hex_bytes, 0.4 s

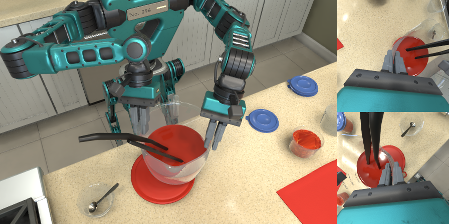R -74 587 468, 0 91 -42, -95 13 27, 11. L 104 587 419, -22 90 -37, -96 -14 24, 9. Camera 773, 0 75 66, 100 1 0

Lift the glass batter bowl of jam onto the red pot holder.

86E98B956800800800FFF8369269E1800800800FF9
